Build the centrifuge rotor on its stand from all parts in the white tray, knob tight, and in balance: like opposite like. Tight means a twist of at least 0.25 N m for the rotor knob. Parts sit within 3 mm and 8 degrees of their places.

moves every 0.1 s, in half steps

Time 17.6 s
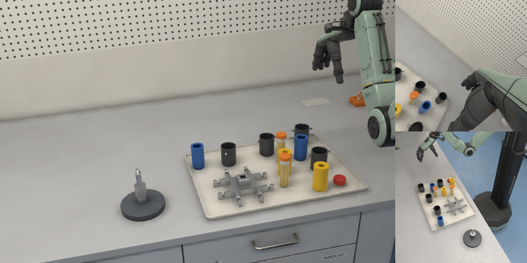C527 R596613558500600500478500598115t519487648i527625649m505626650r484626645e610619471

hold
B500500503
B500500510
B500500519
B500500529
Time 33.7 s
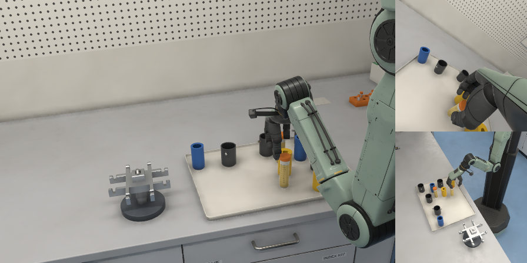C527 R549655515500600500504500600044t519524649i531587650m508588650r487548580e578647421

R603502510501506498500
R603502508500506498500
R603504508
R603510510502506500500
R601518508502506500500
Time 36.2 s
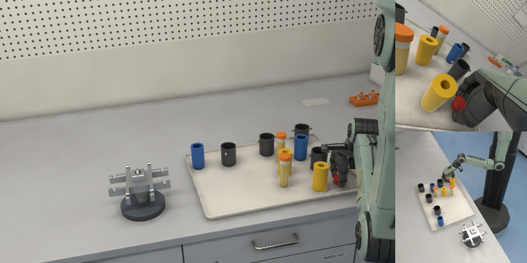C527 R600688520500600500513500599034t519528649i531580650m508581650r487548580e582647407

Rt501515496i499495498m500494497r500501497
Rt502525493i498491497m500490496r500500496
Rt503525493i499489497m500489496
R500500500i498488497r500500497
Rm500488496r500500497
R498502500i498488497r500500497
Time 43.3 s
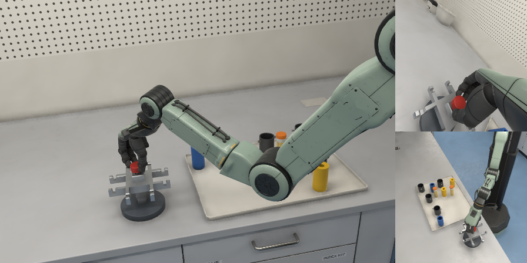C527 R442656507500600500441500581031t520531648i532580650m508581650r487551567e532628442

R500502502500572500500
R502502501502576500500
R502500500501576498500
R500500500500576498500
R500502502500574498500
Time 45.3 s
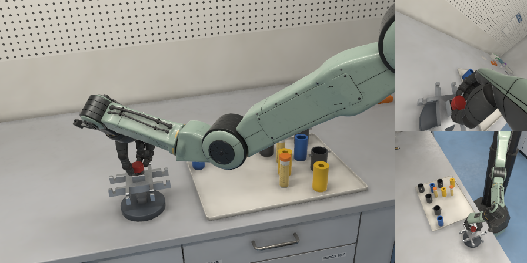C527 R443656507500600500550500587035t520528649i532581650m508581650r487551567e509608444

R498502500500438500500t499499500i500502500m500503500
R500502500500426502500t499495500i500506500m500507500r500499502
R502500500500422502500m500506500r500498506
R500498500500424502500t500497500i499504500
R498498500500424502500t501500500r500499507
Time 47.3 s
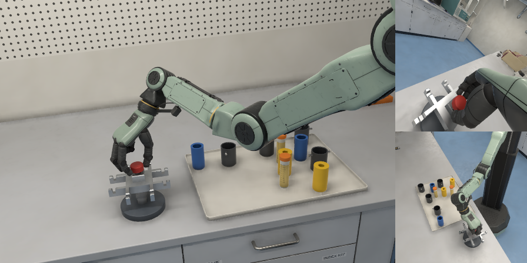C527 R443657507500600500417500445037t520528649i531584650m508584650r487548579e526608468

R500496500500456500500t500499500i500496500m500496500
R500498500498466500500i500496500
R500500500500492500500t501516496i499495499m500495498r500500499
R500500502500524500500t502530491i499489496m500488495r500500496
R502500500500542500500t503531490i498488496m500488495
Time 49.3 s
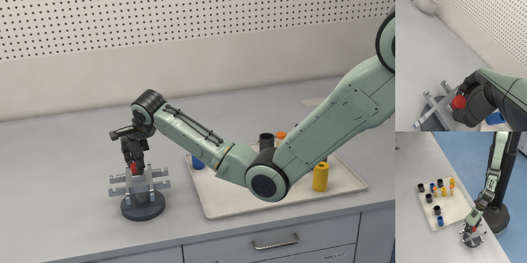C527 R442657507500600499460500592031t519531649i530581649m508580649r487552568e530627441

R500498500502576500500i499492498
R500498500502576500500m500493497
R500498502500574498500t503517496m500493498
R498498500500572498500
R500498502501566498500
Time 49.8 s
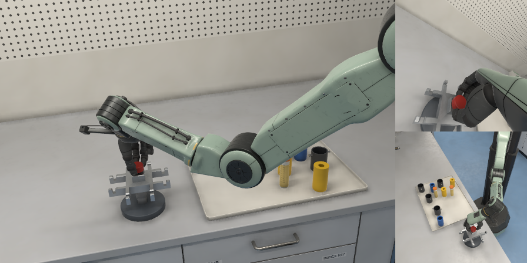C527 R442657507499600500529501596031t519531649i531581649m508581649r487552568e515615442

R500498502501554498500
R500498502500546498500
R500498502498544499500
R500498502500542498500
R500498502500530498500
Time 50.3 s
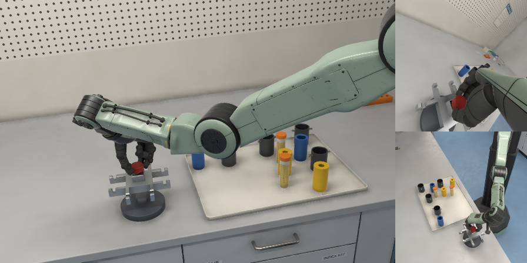C527 R442657507500600500569500573031t520531649i531581649m508580649r487552568e503599446

Rt502516496i499493498
R500498500500502500500
hold
Rt502512497i499495499m500495498
R500498502500496500500t501505499i500498499m500498499
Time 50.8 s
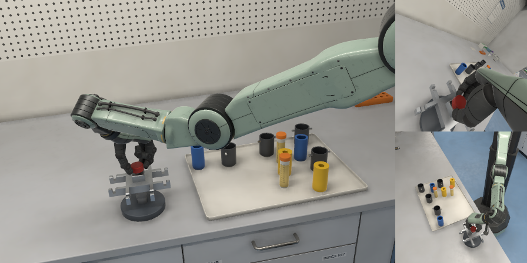C527 R442657507500600500573500569031t519531649i531581649m508581650r487552568e501595447

R500498502500490500500t500499500i499500500m500500501
R500500502500478500500i500501500m500501500
R500500500500464500500
R502500500500456500500t500500499i500501500m500501499
R502500500500452500500t500499500i500502500m500502500
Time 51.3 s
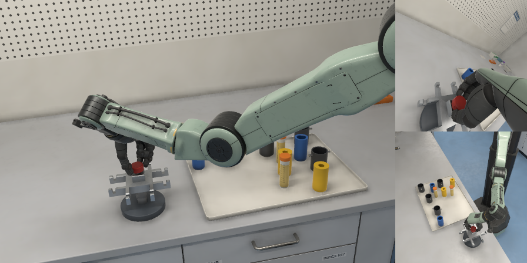C527 R442656507500600500553500585035t520528649i531582649m508583650r487552568e508607444

R502502500500446500500t499495500i500506500m500506500r500499502
R502502500500436500500t499495500i500505500m500505500r500498506
R500502500500426500500t500497500r500497508
R500500500500424502500r500498508
R502500500500426502500r500499506
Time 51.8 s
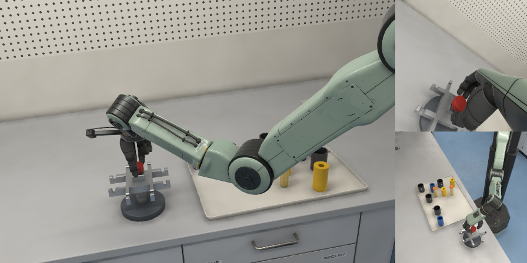C527 R442657507501600500500500600045t519523649i531588649m508588650r487549574e523623440

R502502500500426502500
R500502502500426500500r500500502
R500500502498428500500
R500500500499428502500
R500502500499430502500
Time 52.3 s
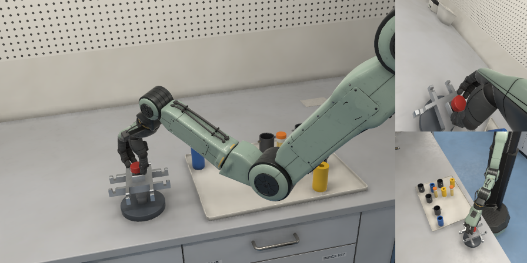C527 R443657507501600501430500571045t520523649i531588649m508588650r487549579e534629443

R500500500498430500500
R500500500498430500500
R499500502496430501500
R500502502496430501500
R500500502498428500500
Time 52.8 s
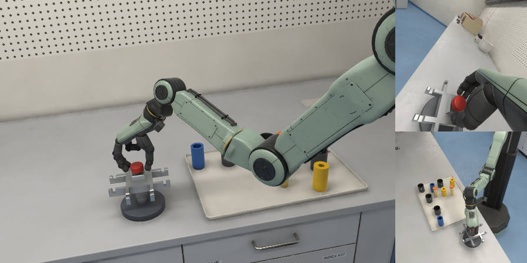C527 R442657507500600501401500512045t520523649i531588649m508588650r487549579e535625453

R500500500498426500500
R500498500496426499500t500501500m500499500
R500498500496434499500t500505500i500497500m500496500
R500498500498444500500
R500500500498450500500t500505500i500496500m500496500
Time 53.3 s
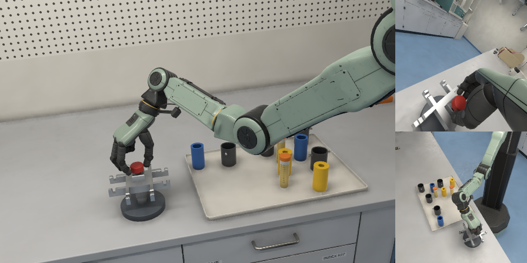C527 R442657507500600501413500450039t520527649i530586649m508585650r487549579e527610466

R500498500498452499500t500504500i500497500m500496500
R500498500500460498500t500499500i500497500m501496500
R500498498500472500500i500497500
R500500498500500500500t499500500i500501500m501500500
R500500500500530500500t501514497i500496499m500495498r500500499
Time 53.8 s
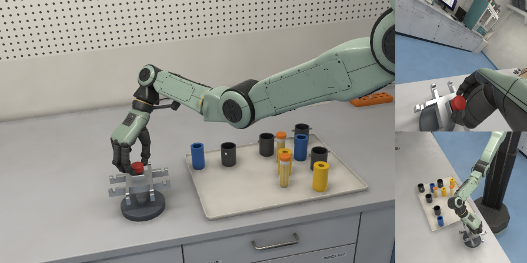C527 R442657507500600500432500427035t520527649i531582650m509581650r487549579e521599472

R504500499500544500500t502525494i499491498m499490496r500500496
R504498499500548500500t504533489i498486496m499486494
R500498498500552500500t505534489i498484496m499484494r500500496
R500498498500562500500t505531490r500500497
R500498498500572500500t504529491i498485496m499485495r500500497
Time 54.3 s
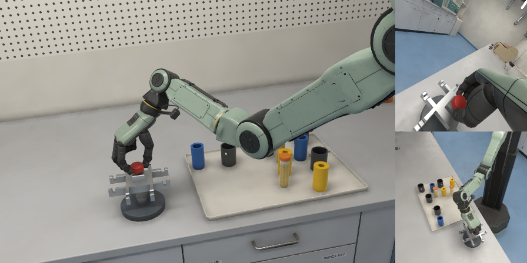C527 R443657507500600500405500469030t519532648i531581649m508580649r487549574e530616463

R500498498500576500500t504526492i498487497m499487496r500501497
R500498498500576500500t503523493i498489497m500489496r500501497
R500498498502574501500t503520495i499491498m500491497r500501497
R498498499502574500500t502517496i499493498m500492497r500501497
R498498499502572500500t502515496r500501497
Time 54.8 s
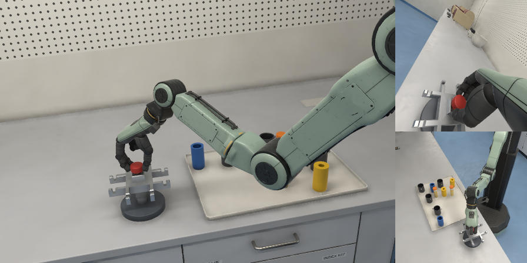C527 R443657507500600499407500538031t519531649i531581650m508580650r487550570e535627449

R498498499502572500500t502514497m500493498
R498498499502572500500i499494499m500494498r500501499
R498498499502570500500t502516497i499493499m500493498
R500498498502572500500t502517496
R498498499502574500500i499493498
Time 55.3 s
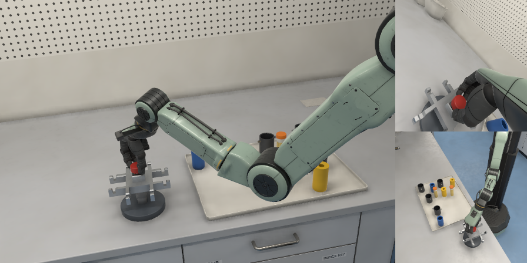C527 R443657507500600500452500588031t519531649i531582650m508580650r487551568e531628442

R498500500502574500500t502515496
R498498500500576500500t502513497i499494498m500494497
R498498500500576498500t503513497i499495499m500494498
R498498500501574498500t503515497i499494499m500493498
R498498500501572498500t503518495i499492498m500492497
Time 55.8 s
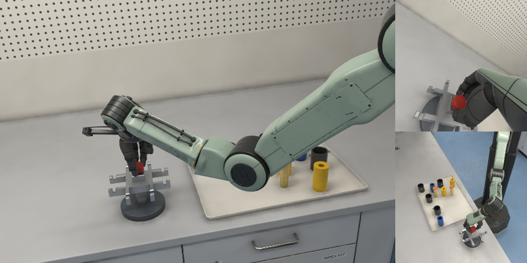C527 R443657507500600500520500598031t519530649i531582650m508580650r487551568e517618441

R498498500502564500500
R498498500500552500500t503517496
R499498502500546500500t503518496
R499498502500544498500t503519495i498491498m500491497
R498498500500540498500t503520495
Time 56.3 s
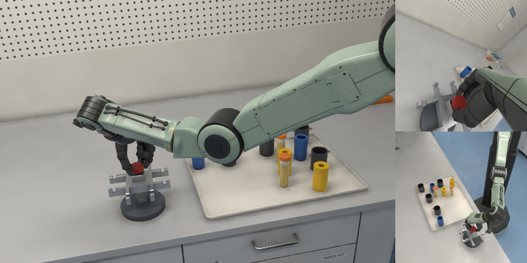C527 R443657507500600500565500576031t519530648i531581649m508580649r487551568e504601446

R499498502500526500500
Ri499491498
R500496500
hold
hold
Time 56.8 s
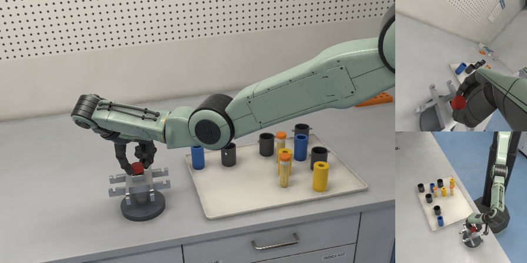C527 R443657507500600500573500569031t519531648i531581650m508580649r487551568e501596447

Rt503519495i499492498
hold
R500498502500498500500t502509498i499496499m500496499
R499498502500492500500t499500500i499500500m500499500
R499500502500480500500t500499500i500501500m500501500
R498500500500464500500
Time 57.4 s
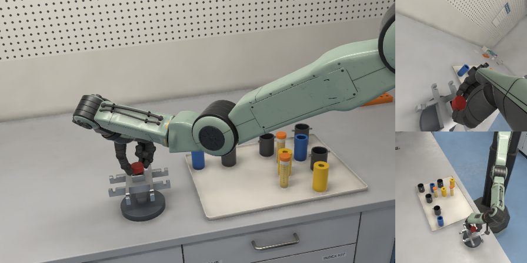C527 R442657507500600500565500576034t518528649i530582650m508582650r487551568e503599446

R502500500500456500500t501500500i500501500m500501500
R502500500500454500500t500499500i500502500
R500502500500450500500t500496499i500505500m500505499r500500501
R500502500500438500500t500495499m500507499r500498506
R502502500500426502500t500497500m500506500r500499506
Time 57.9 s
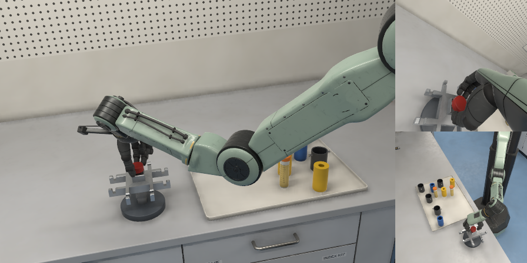C527 R442657507501600500525500597042t519525648i531586650m508586649r487551569e515616442

R502500500500424502500m500502500r500499506
R502500500500426500500i500501500r500499506
R500502500500426500500m500499500r500499505
R500502502499426502500r500499504
R500502502499428502500
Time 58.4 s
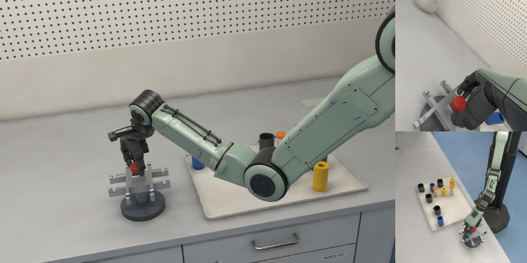C527 R442657507501600500448500586045t519524649i531588650m508588649r487549579e530628441

R502500500499428502500
R502502500498430500500
R500500502498430500500
R498500500498430500500
R498500500499430502500
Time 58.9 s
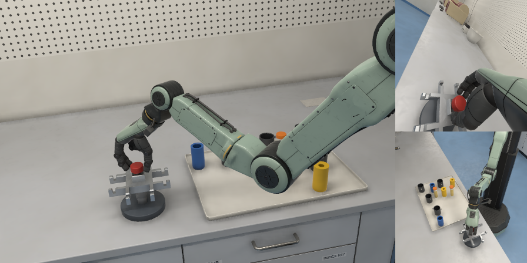C527 R442657507501600501409500541045t519524649i531588650m508588649r487548579e535628448

R500502502496430501500
R500500502496428501500
R500500500498426500500
R500500500498426500500t500501500
R500500500496434499500t500504500i500497500m500496500
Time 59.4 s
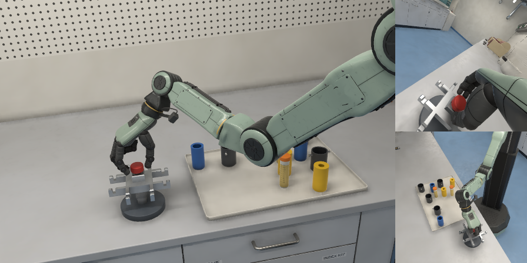C527 R442657507500600501406500467045t519524649i531588650m508588649r487548579e531618461

R500498500496442499500t500505500i500496500
R502498500498448499500t500505500i500496500m500496500
R502498500500450500500t500504500i500496500m500496500
R500498500500458500500t500498500i500496500m500496500
R500498500500470500500t500501500i500499500m500499500
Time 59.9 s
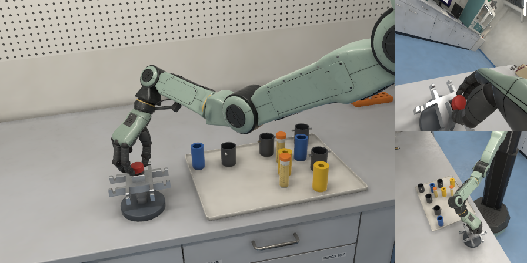C527 R442657507500600500428500430035t519528649i531583650m508582650r487548579e522601471

R500500500500496498500t501517496i499494498m499494498r500500498
R500500500500526498500t503531491i498487496m499488495r500500496
R502498500500542500500t504537487i498483495m499484493
R501498498500546502500t504533488m500486494r500500496
R500498498500550502500t504532489m500485494r500500497
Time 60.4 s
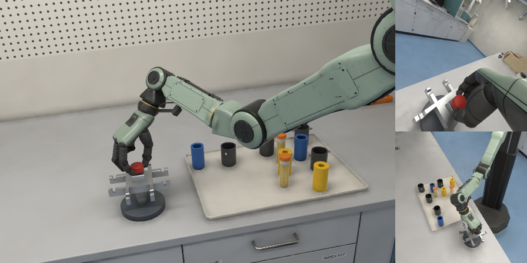C527 R443657507500600500413500451030t519532648i531581649m508580649r487549574e526609467

R500498498500560500500t504530490i498484496m500486495r500500497
R500498498500570500500t503527492i498486497m500487496r500501497
R500498498500574500500t503523494i498489498m500490497r500501497
R498498499500574500500t502519495i498491498m500491497r500501497
R498498499502574500500t502516496i498492498m500493498r500501497
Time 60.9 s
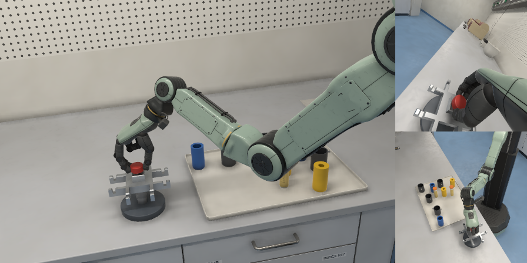C527 R443657507500600499401500515031t519531648i531581650m508581649r487550570e534624455

R498498499502574500500t502513497i499494498m500495498
R498498499502572500500t503512497r500501498
R498498500502570500500r500502499
R498498500502570500500t503515497i499493499m500493498
R498498499502572500500t503519495i498491498m499491497
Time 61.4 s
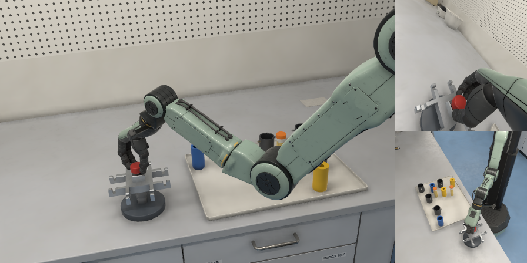C527 R443657507500600499433500574031t519531648i531581650m508581649r487552567e534629444

R498498499502572500500t503522494i498490497
R498498500502572500500t503521495
R498498500501574498500t502520495i499490498
R498498500501574498500
R498498500501574498500
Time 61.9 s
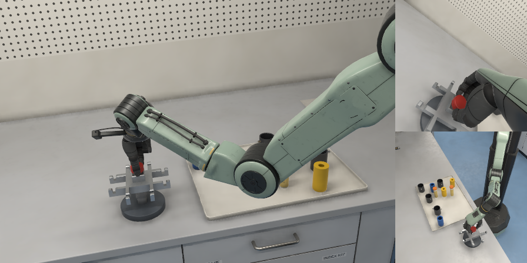C527 R443657507499600500496500600030t519531648i531581650m507580649r487552567e524624440

R498498500501574498500
R498498500500574498500t503517496i499492498m500493498
R500498502500564498500t503516496i499493498m501494498
R500498502500552498500t503515496
R498498500500546498500
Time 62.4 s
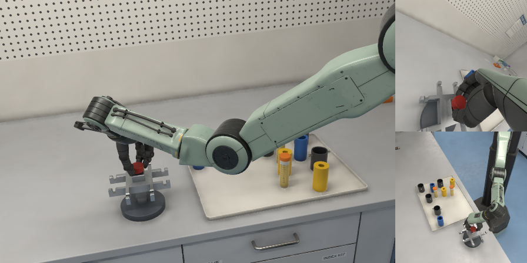C527 R442657507499600500553500585031t519530648i531581650m508580649r487552567e510609443

R498498500500542498500
R499498502500540498500t503517496
R500498502500530498500t503518496i498492498m499492497
Rt504518496
hold
